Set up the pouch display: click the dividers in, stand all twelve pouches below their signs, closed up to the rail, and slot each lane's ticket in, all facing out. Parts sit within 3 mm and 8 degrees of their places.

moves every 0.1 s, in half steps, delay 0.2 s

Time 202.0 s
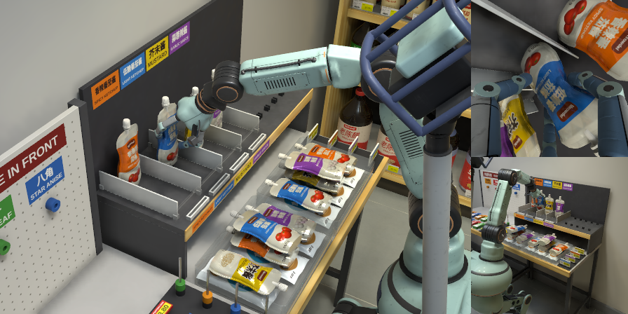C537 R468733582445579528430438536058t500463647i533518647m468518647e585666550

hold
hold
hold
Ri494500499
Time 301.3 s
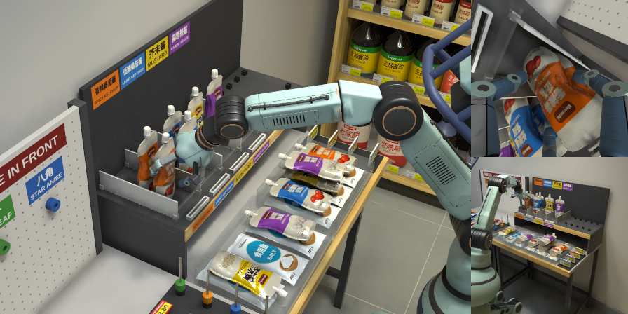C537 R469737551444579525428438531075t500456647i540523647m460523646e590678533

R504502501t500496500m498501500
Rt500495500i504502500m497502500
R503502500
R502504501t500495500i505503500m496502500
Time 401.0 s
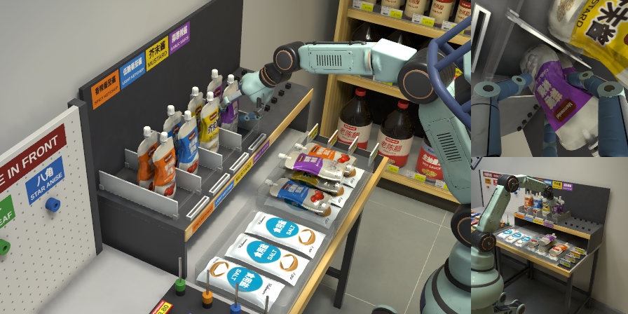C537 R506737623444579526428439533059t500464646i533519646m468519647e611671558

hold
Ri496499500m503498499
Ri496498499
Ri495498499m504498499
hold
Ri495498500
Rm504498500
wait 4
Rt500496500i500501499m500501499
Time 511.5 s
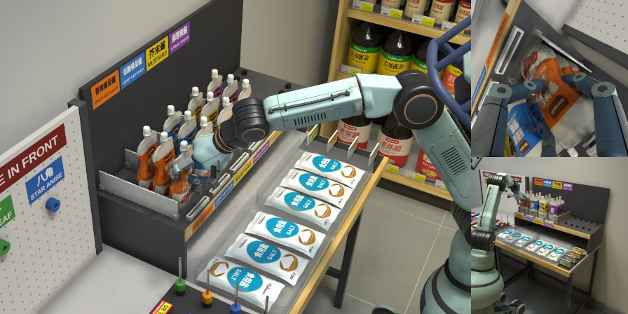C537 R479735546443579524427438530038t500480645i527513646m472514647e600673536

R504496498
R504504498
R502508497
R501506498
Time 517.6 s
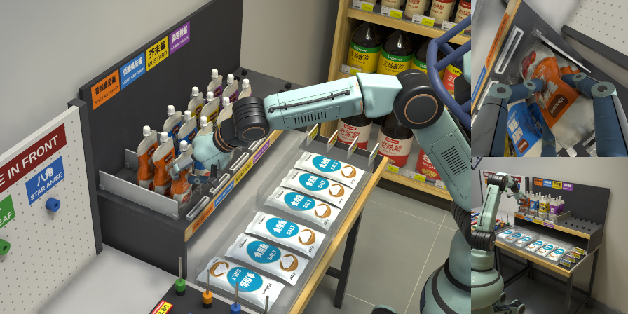C537 R479735546443579523427438530038t500480646i527513646m472514647e600673536

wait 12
R498502499t500501500i494499499
Rt500496500i497500499m505500499
R500502500t500491501i499501500m502501500
Rt500490501i499501500
Rt500492501i498501500
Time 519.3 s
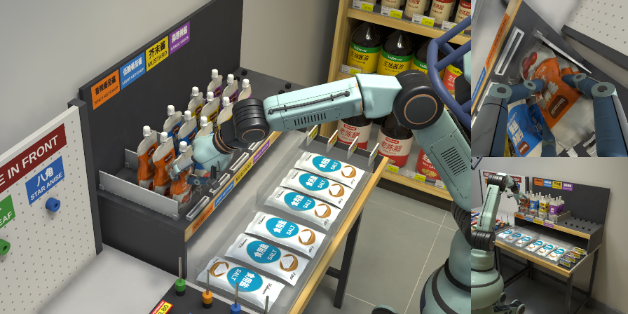C537 R479736545443579523427438530038t500480645i527514646m472514647e599673536

Ri498501500m503500500
Rt500496500i499502499m502501499
R500502500t500498500i498501499m503501499
Rt500496500i501503499m500503499
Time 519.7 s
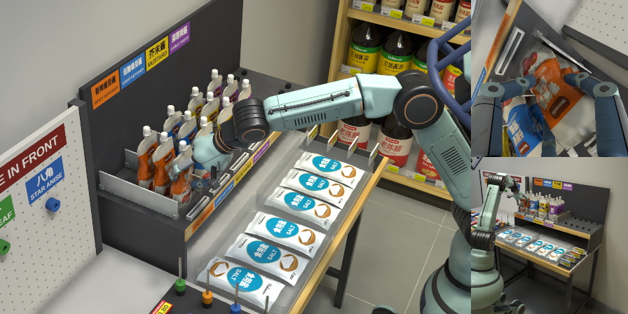C537 R479736545443579523427438530051t500468647i530516647m470516647e600673536

R500502500
R500502500
Rt500498500i499501499m501501499
Rt500496500i501501500m499502499
R503502500t500498500i500501500m500501499
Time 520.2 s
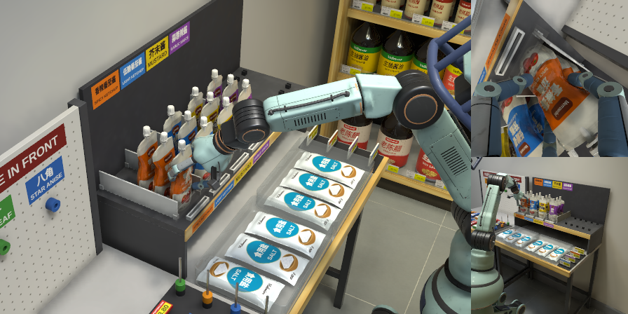C537 R479736545443579523427438530058t500465647i533520647m468519647e600673536

Rt500495500i504503500m497503500
R503502500t500498500i502501500m498501500
R501502498t500494500i507503500m494503500
R501502498t500498500i502501500m496501500
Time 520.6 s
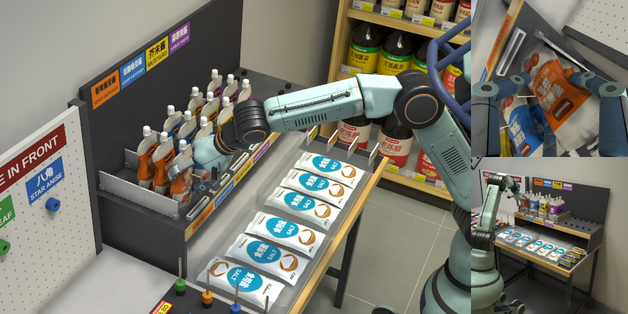C537 R479737545443579523427438530065t500460647i535522646m465522646e600673536

R504502498t500493500i505502500m493503500
R504502498t500498500i501500500m499500500
Rt500493500i505503500m496502500
R501504498t500498500i501500500m500499500
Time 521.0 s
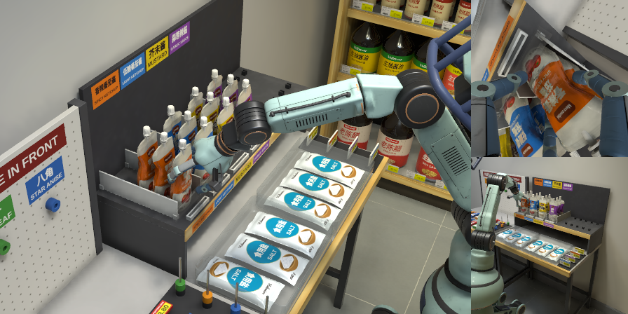C537 R480737545443579523427438530076t500455647i539523646m459524646e600673536

R503504500t500492500i506503500m494503500
R503504500t500499500i501500500m499500500
Rt500492500i507504500m493504500
R501502498t500499500i502501500m499500500
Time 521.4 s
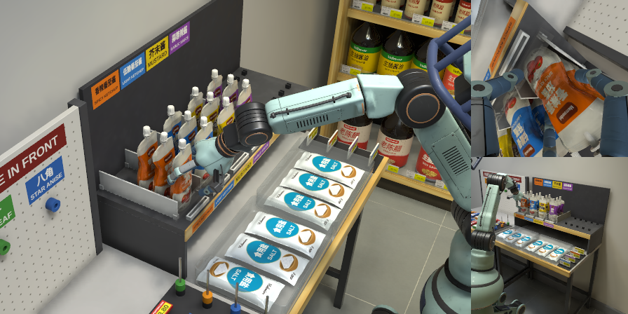C537 R480738545443579523427438530085t500449647i543525647m456525646e601672536

R502502497t500493500i506504500m494503500
R504504498t500496500
R508502496
R516502494i502501500
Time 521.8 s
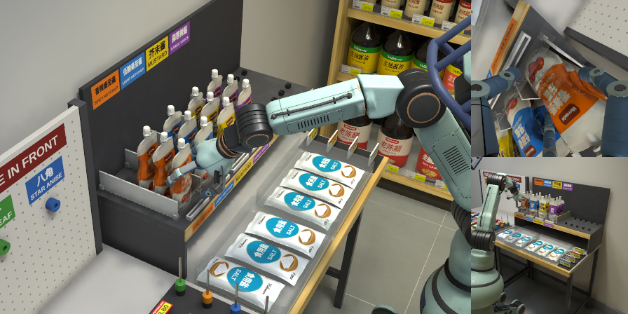C537 R481738545443579523427438530095t500444647i548528647m452528646e601672536

R527496490
R533488485
R533486485
R528486488
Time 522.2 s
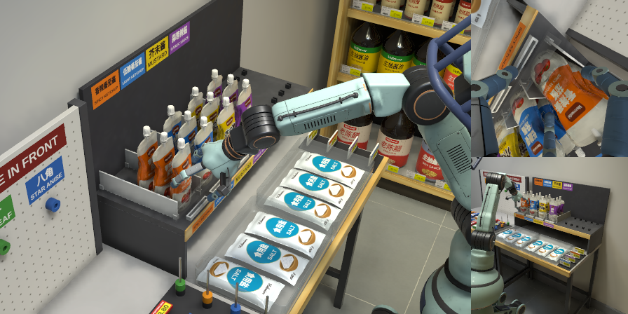C537 R485738543443579523427438530100t500442647i550529647m450529646e604670536

R519492494
R508498496
hold
hold
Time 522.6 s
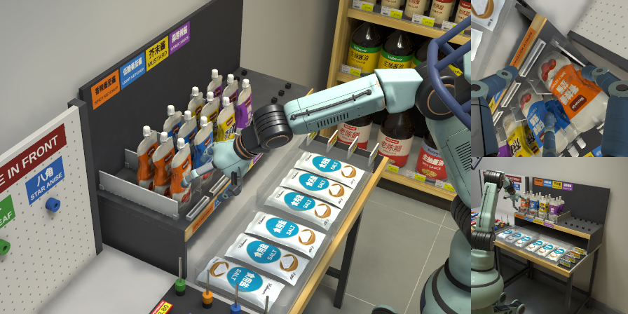C537 R490736541443579523427438530100t500442647i550529647m450529646e609667536

hold
hold
hold
hold
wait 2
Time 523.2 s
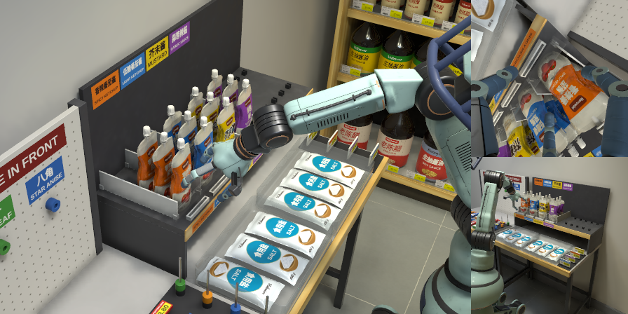C537 R490736541443579523427438530100t500442647i550529647m450529646e609667536

hold
R503500502t500502500i499499500m502499500
R516498519500500497500t500513500i490494500m511494500
R532498538498500496500
R554500566498500496500i490494500m511494500
R571500586496502495500t500507500i490494500m510494500
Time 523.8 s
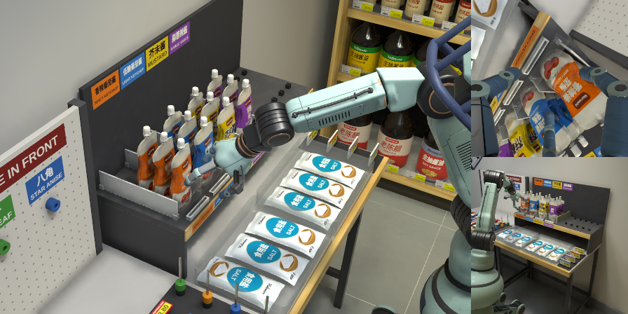C537 R492736543444579523427439530088t500449647i546526647m455526646e610666536

R580498595496502492500t500511500i490494500m510494500
R581498596497502490500t500512500i489494500m510494500
R582500598499504492500t500512500i489494500m510494500
R582500598497504493500t500513500i489494500m510494500
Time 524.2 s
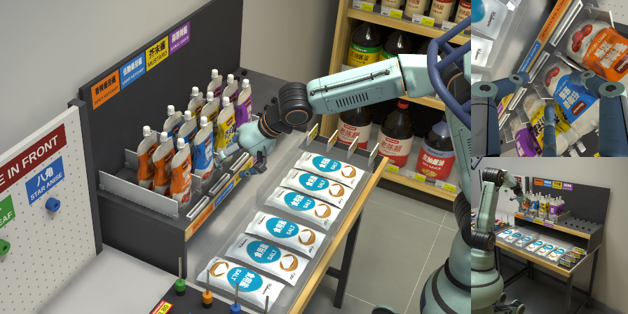C537 R508736562447582521424443532061t500461647i534519647m467519646e622661541

R580500597496502492500t500512500i489494500m510494500
R582500598497502490500t500504499i496497499m504498499
R581502600499504492500t500505498i493496497m507496498
R578508601499504492500t500502499i498499499m501499499
